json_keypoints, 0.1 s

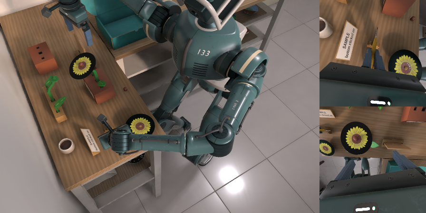R 380 -331 1078, 0 -1 -100, 0 -100 1, 110. L 514 -45 847, -18 -63 -76, -96 27 0, 9. Base. Camera 747 438 1755, -41 -39 -82, -69 72 0
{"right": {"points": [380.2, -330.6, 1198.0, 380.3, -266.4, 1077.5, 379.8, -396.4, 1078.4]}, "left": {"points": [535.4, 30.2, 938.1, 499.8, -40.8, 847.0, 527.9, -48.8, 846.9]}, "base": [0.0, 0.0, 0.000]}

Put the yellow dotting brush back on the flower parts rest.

{"right": {"points": [380.1, -330.5, 1198.0, 380.2, -266.3, 1077.6, 379.7, -396.3, 1078.5]}, "left": {"points": [535.4, 30.1, 923.5, 504.3, -42.2, 832.4, 524.0, -47.8, 832.4]}, "base": [-0.2, 0.0, 0.000]}
